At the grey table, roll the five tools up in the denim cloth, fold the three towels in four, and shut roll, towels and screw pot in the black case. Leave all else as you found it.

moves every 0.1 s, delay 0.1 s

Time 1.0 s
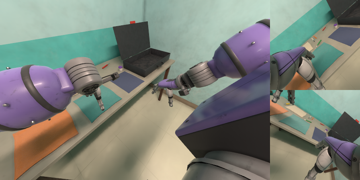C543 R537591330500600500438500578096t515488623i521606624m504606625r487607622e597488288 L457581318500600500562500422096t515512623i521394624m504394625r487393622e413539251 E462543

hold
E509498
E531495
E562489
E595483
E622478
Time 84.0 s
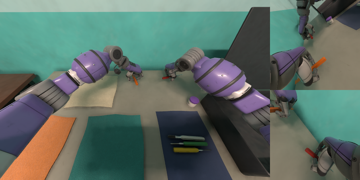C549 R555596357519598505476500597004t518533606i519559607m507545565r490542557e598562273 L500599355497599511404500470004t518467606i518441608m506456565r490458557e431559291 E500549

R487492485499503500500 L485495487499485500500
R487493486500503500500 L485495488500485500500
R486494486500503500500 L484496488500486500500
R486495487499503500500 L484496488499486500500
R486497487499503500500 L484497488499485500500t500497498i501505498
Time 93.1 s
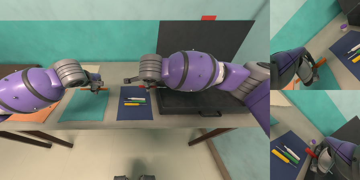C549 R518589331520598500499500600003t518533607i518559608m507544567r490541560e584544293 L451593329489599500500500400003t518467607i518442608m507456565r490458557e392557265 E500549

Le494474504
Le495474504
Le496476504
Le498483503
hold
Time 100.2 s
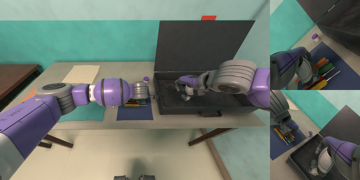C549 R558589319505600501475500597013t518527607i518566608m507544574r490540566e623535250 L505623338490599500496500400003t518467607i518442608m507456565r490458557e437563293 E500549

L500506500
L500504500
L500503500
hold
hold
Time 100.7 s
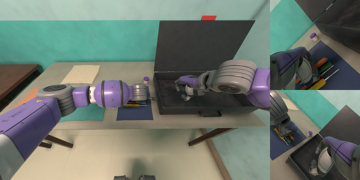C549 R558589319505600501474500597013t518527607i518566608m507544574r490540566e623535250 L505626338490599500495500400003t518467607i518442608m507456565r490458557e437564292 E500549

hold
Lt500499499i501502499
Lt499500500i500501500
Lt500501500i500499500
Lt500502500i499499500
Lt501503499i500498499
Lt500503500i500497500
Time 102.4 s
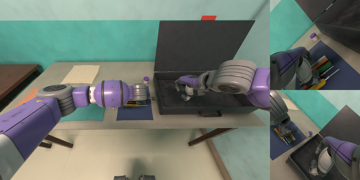C549 R558589319505600501475500597013t518527607i518566608m507544574r490540566e623535250 L505625338490599500495500400013t518473607i517433608m507456574r490460566e437564292 E500549

L500486500
L500488500
L500489500e499492503
L498490498500501499500
L496491497500502498500
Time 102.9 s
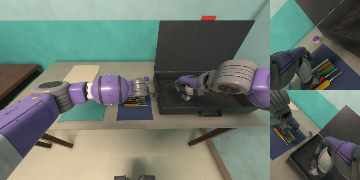C549 R558589319505600501475500597013t518527607i518566608m507544574r490540566e623535250 L505618338490599501495500400013t518473607i517433608m507456574r490460566e435560294 E500549

L491491493499503498500
L486491490499503498500
L481492486500503498500
L478493483500502498500
L474493480499502498500
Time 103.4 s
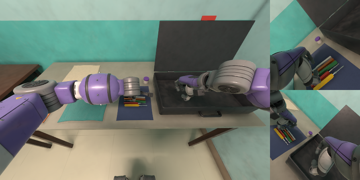C549 R558589319505600501474500597013t518527607i518566608m507544574r490540566e623535250 L499613333493600501490500401013t518473607i517433608m507456574r490460566e426558291 E500549

L470494477499503497500e463492483
L467495475499503497500
L464495473499503498500
L462496471499503498500
L464496472500502498500
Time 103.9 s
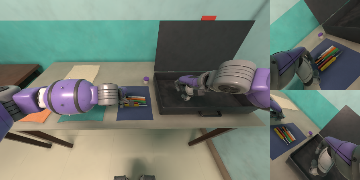C549 R558589319505600501474500597013t518527607i518566608m507544574r490540566e623535250 L483610320498600500485500401013t518473607i517433608m507456574r490460566e405555280 E500549

L477498482
hold
L500501500
hold
L500500500
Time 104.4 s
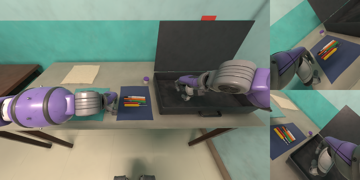C549 R558589319505600501475500597013t518527607i518566608m507544574r490540566e623535250 L473609312500600500483500401013t518473607i517433608m507456574r490460566e394553270 E500549

Lt500502504i500496506m499501504
Lt500512513i500484515m499496522
Lt500525517i503471516m498474543
Lt499533512i506468509m500448545
Lt500526504i505481502m499448527
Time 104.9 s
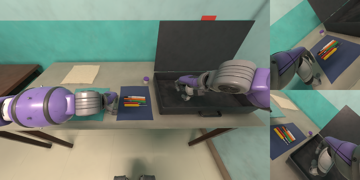C549 R558589319505600501474500597013t518527607i518566608m507544574r490540566e623535250 L473609312500600500483500401036t518485619i517416623m505452598r490460566e395553271 E500549

Lt498514499i504494499m502463507
Lt498506499i502498500m501482500
hold
Lm501497500
Ri499501502m500500501
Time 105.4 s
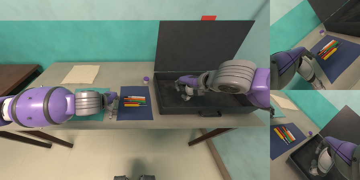C549 R558589319505600501474500597013t518527607i518566608m507544574r490540566e623535250 L473609312500600500483500401096t515512623i524396625m506394626r490460566e395553271 E500549

Rt500495508i499508510m499500510 Li500499500
Rt501483516i501522517m498509531
Rt501472516i504532513m499538546
Rt497468508i504527505m500553539
Rt498478501i505513500m502550519
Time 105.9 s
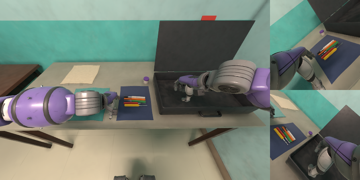C549 R558589319505600501474500597046t519511622i518589625m505553607r490540566e623535250 L473609312500600500483500401096t515512623i524394624m506394625r490460566e395553271 E500549

Rt497490499i504504500m502530503
Rt499496499i503504500
Rm500505499
hold
R497500499t500503501i500497501m500496500 Lt500494502i500503501m500503500
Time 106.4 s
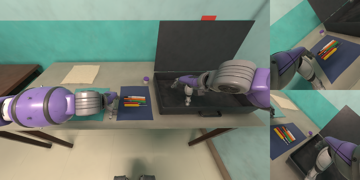C549 R558589319505600501474500597096t515488623i524605624m507606625r490540566e623535250 L473609312500600500483500401096t515512623i524394624m506394625r490460566e395553271 E500549

R486501496t500508501i500493501m500490500 Lt500488502i500509501m500509500
R475502492500501501500t500511501i500488500m500487500 Lt500486501i500511501m500512500
R472503491500502501500t500512500m500488500 L500501500t500490500i500512500m500511500
R472504491500502501500t500511500m500488500 L501501499t500492499i500511500m500512500
R473505492500502501500t500512500i500494499m500488500 L502502499t500490500i500511500m500512500
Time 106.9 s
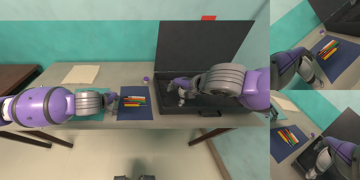C549 R549589316504600501476500597078t515500624i524592626m506593625r490540566e620537256 L473609312500600500483500401077t515498625i524406626m506406625r490460566e395553271 E500549

R475506493500502501500t500514500i500489500m500488500e489506521 L502502499t500487500i500511500m500512500
R477508493499502501500t500512500i500487500m500488500 L502502499t500488500i500511500m500512500
R479509494499501501500t500511500i500488500m500495500 L502502499t500490500i500511500m500511500
R480510494500501502500t500502500i500495500m500495500 L502502499t500498499i500502499m500503499
R483510495500502501500t500502500i500495500m500497500 L502502499t501488498i499506499m500506498r500500498e502498503
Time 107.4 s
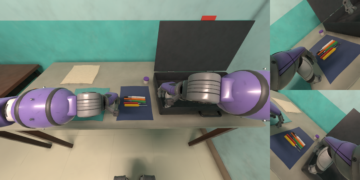C549 R536593312502600500479500598044t515518624i524578625m506575625r490540566e613542267 L474610312500600500483500401043t515482625i524424626m506424626r490460566e396554271 E500549

R485510496500502501500i500499500m500498500 L503503499t500498500i500502500m500502500r500500501
R486511497500502501500t501512498i500494499m500495499r500500498 L503503499t500494500i500505500m500504500r500500499
R488512498t500501500i500499500m500499500r500500501 L503504498t501486497i500509499m500508499r500499498
R490513499t500509498i500495499m500495499r500500499 L503505498t500502500i500499500m500499500r500500501
R492516499t499496501i500501501m500502501r500500501 L503506499m500497501
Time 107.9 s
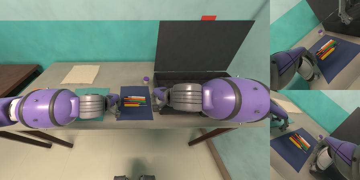C549 R527599310501600500482500598031t516525624i524571625m506571625r490540565e607548274 L475611311500600500483500401026t516472623i523431625m506431624r490460565e397554272 E500549

R492518499 L504508499r500500502
R492521499e493510504 L505510498
R493523499m500501500e493510503 L505511497
R494525500500500501500e494513500 L505512498
R495526500e494514499 L506513499
